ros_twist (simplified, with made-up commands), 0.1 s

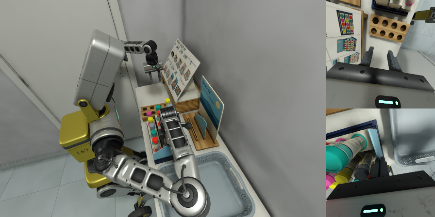R 302 -164 167, 0 0 -100, -16 -99 0, 2. L 393 239 271, 4 -1 -100, -98 20 -4, 40. Base. Camera 166 -520 791, 23 67 -70, 92 -39 -8

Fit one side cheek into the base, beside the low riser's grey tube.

right_twist: {linear: {x: 0.000, y: 0.000, z: 0.000}, angular: {x: 0.00, y: 0.00, z: 0.00}}
right_gripper: {position: 0.000}
left_twist: {linear: {x: 0.000, y: 0.000, z: 0.000}, angular: {x: 0.00, y: 0.00, z: 0.00}}
left_gripper: {position: 0.040}
cmd_vel: {linear: {x: 0.020, y: 0.000}, angular: {z: 0.00}}
